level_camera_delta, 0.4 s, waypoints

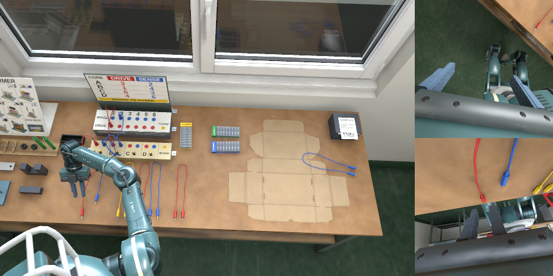R -527 1364 413, 4 74 -67, 100 0 6, 23. L -709 1080 109, 0 100 0, 94 0 34, 110. Base. Camera 2196, 1 89 45, 100 -1 0

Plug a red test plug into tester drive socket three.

R502544450500497500500 B500500500
